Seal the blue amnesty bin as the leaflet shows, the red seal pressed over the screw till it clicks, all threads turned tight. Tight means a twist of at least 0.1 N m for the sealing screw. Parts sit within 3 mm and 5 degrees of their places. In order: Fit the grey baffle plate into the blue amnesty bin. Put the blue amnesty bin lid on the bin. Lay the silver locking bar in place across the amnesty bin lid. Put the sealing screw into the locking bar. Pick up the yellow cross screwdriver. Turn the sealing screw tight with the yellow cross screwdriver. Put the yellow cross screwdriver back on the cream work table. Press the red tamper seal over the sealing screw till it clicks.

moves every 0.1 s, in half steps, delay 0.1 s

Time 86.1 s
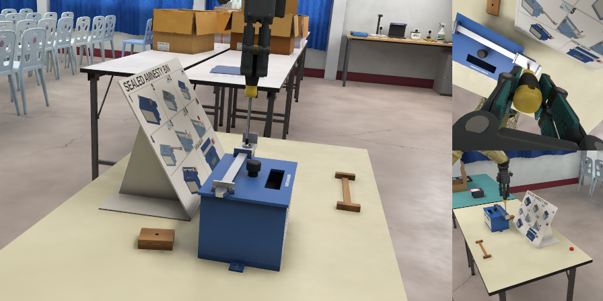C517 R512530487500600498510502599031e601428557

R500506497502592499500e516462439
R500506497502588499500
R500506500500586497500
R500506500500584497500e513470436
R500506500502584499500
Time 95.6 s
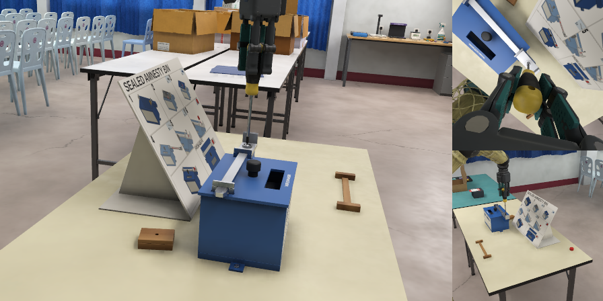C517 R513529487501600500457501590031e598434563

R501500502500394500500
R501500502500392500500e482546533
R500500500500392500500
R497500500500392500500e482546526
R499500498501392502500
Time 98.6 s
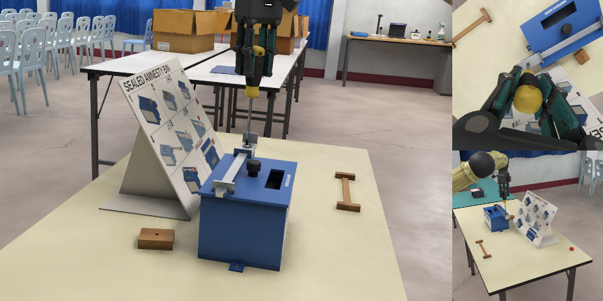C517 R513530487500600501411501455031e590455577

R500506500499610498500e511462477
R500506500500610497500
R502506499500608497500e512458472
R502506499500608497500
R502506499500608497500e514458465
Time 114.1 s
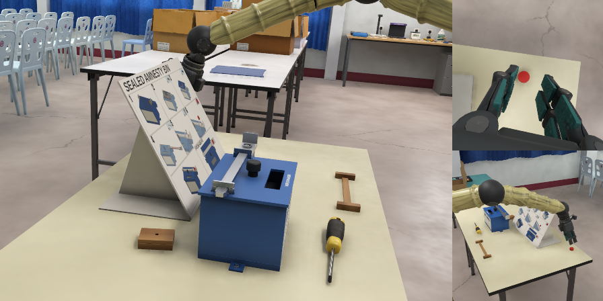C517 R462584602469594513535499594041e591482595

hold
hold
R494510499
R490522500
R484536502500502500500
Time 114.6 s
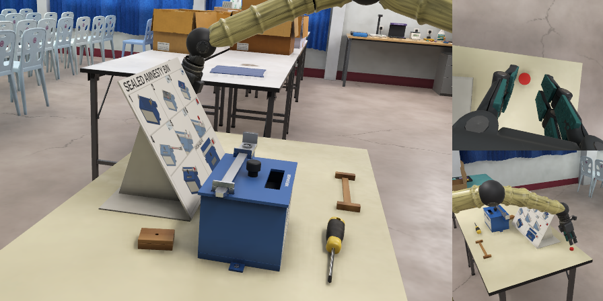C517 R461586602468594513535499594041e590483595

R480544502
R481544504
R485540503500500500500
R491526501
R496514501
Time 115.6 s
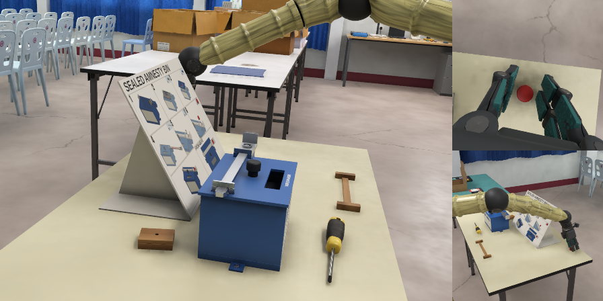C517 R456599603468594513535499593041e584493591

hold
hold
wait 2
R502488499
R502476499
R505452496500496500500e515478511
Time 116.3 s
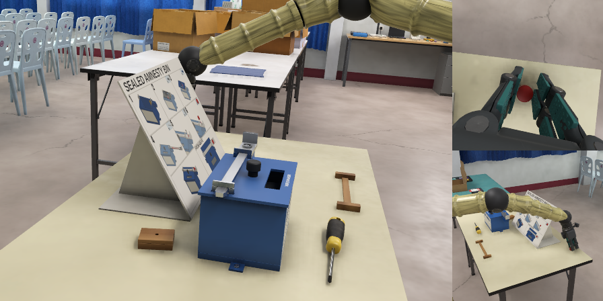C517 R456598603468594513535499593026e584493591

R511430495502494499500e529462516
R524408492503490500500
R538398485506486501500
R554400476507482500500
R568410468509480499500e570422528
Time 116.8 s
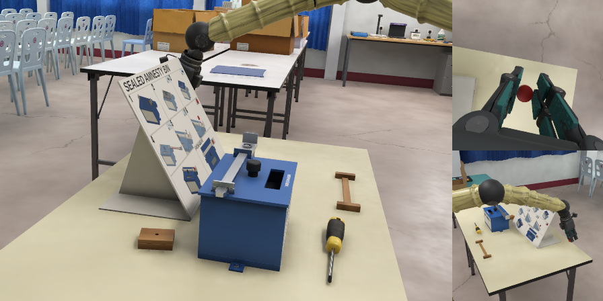C517 R461578601466593513528497596026e592479595

R580422460509478496500e574428528
R586432452511476495500e574432523
R590444440510474493500e571438520
R591454432507472493500e567448518
R588462427507472493500e559456514
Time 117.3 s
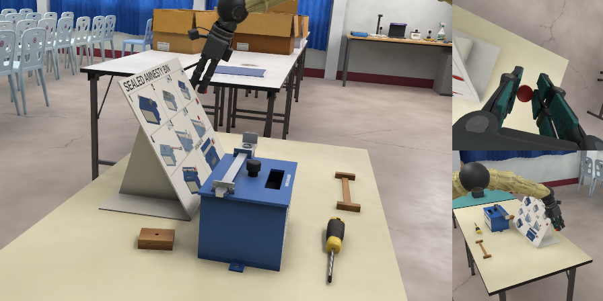C517 R483557590465593514507487599026e613458602

R585470419507470493500e551464510
R579478408506470491500e541468502
R572482401507470493500e529470496
R563488396505468494500
R556494390504468495500
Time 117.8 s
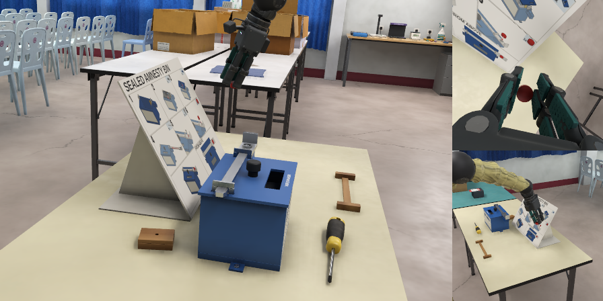C517 R505549567466593512479481596026e626448604

R547498387504468495500e492478476
R538500381504468495500e480482472
R528504379502470496500e467484465
R517508377500470497500e458488462
R507510377496470498500e450500462
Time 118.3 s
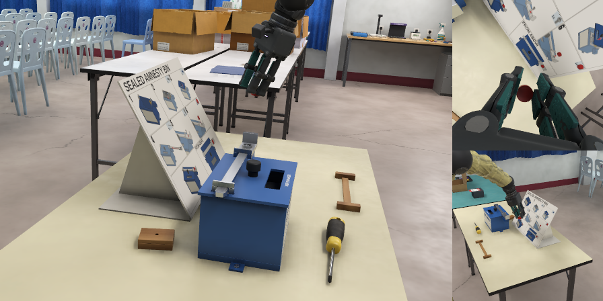C517 R517548536467594506452478585026e624441596

R499512375489472495500e447510467
R490514377483472493500e441528476
R481514378480474492500e437544484
R477518386477476492500e433554486
R473522398478480494500e436554487
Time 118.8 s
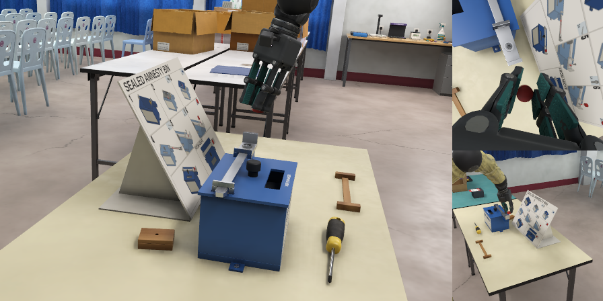C517 R516551503472595489430488571026e608444587

R477526423482486496500
R483528448489490498500
R490524473
R497520490497500500500
hold
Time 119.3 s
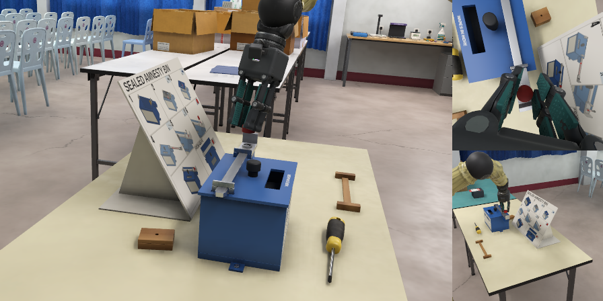C517 R511558485478594474422499563026e596454583

hold
hold
R499504498
R500508500
R500514500
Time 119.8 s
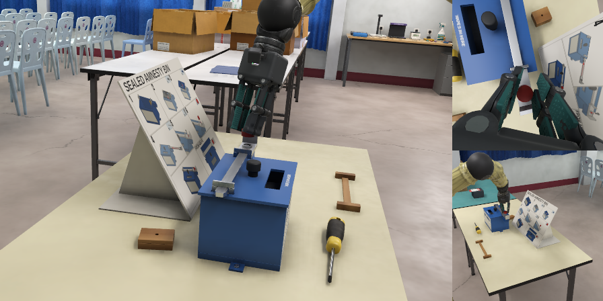C517 R511559484478594473422500563026e595455583

R502516499
R502518499
R500516500
R500512500
R500506500
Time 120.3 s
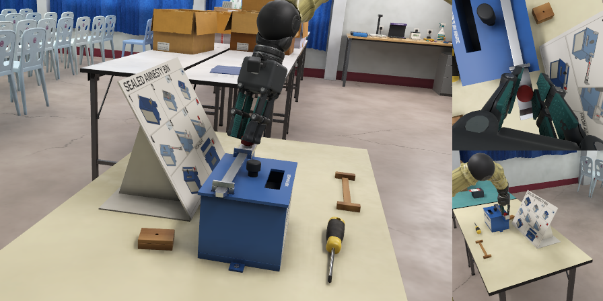C517 R511564485478594473422500563026e594456582

hold
hold
R500502500e499508506
R500504500
R500504500
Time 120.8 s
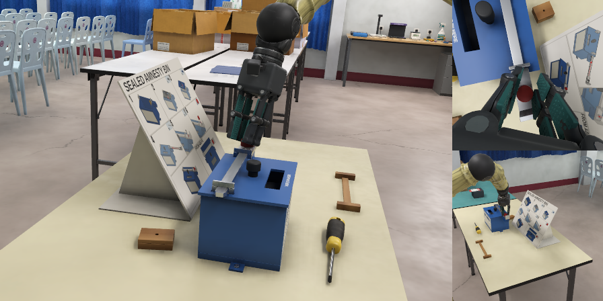C517 R511565485478594474422500563026e593457582

R502504499
R502508499
R502510499
R500512500
hold
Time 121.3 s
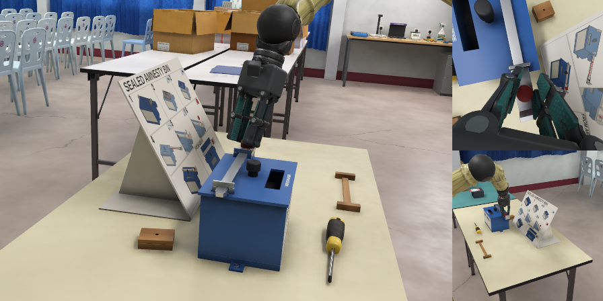C517 R511565485478594474422499563026e593457582

hold
hold
R500506500
R500502500
R502498499
R502494499
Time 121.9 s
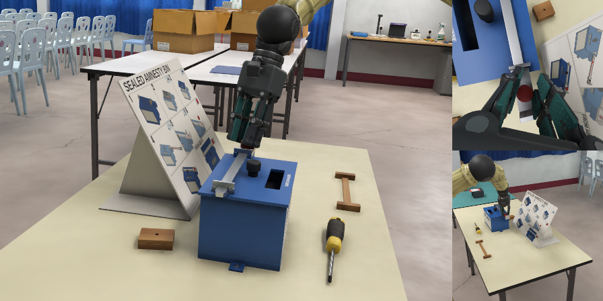C517 R511565485478594473422500563026e593457582

hold
hold
R502498499
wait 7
R500500500500500500510
hold
hold
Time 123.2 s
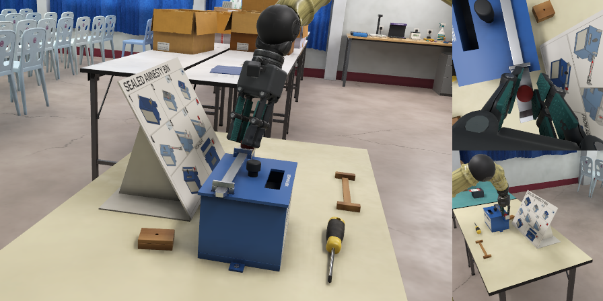C517 R511565485478594474422500563030e593457582

hold
R502496499
R502484499
R502468499
R508450501503500500500
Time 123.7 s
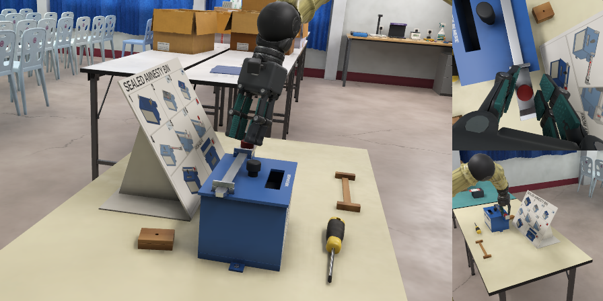C517 R511563485478594474422500563036e594456582

R518436502507500503534e530462501
R535426504512502506500e543440494
R549424507519504509500e553420481
R559426507524504510500e558414471
R559438507523504508500e557422469
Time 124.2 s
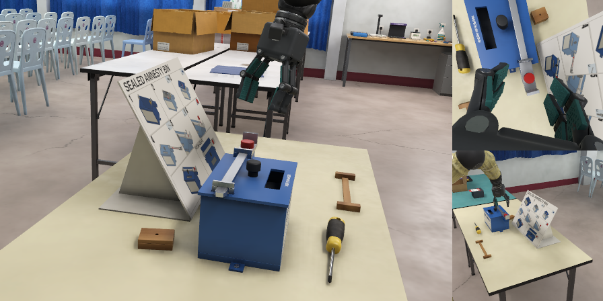C517 R520545486472595484424488564070e604442581

R542456507517502507500e542442477
R526474506511502505500
R511490502
R503498500502500499500
hold
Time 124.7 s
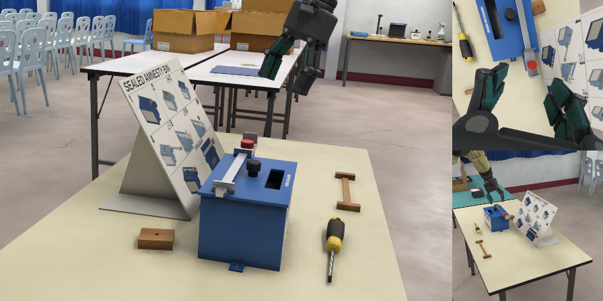C517 R528536488467594495426478563070e614429576

hold
hold
R500500497
hold
hold
hold
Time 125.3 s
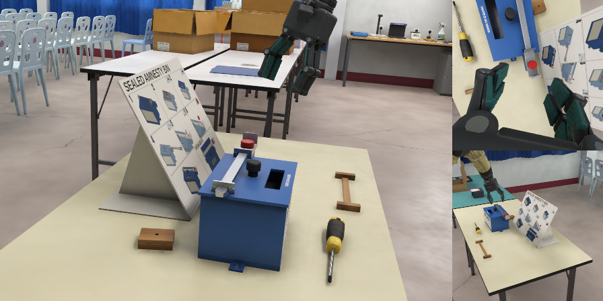C517 R528536488468595495426478563070e614429576

hold
hold
hold
hold
hold
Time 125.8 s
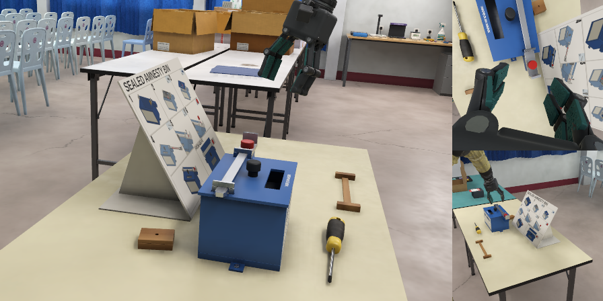C517 R528536488468595495426478563070e614429576

hold
hold
hold
hold
hold
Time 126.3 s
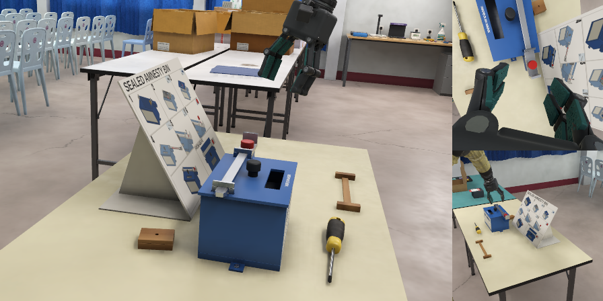C517 R528536488468595495426478563070e614429576

done
